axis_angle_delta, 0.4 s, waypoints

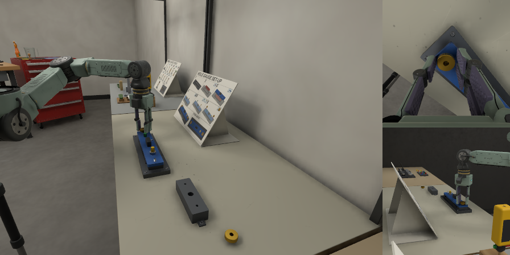R 674 16 863, 0 0 -100, 61 -79 0, 34. Camera 425 -815 1206, 47 80 -37, 86 -50 2

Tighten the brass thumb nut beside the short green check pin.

position: 0.0 0.0 0.0; rotation: 0.00 0.00 1.00 55.1
